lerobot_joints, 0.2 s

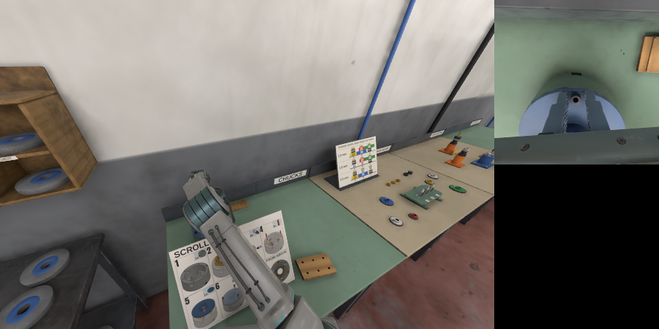R joints -43 62 -30 61 30 64 167, 643 324 92, 0 0 -100, 44 -90 0, 21. Torso joints 600. Base. Camera 13 144 774, 85 -6 -53, -7 -100 0
{"j1.pos": -43.4, "j2.pos": 61.9, "j3.pos": -30.5, "j4.pos": 61.3, "j5.pos": 30.1, "j6.pos": 63.8, "j7.pos": 167.2, "grip.pos": 19, "t1.pos": 600.3, "forward.pos": 0.0, "left.pos": 0.0, "turn_left.pos": 0.0}

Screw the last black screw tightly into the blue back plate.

{"j1.pos": -42.3, "j2.pos": 60.9, "j3.pos": -28.0, "j4.pos": 61.0, "j5.pos": 27.3, "j6.pos": 64.1, "j7.pos": 155.4, "grip.pos": 19, "t1.pos": 600.3, "forward.pos": 0.0, "left.pos": 0.0, "turn_left.pos": 0.0}
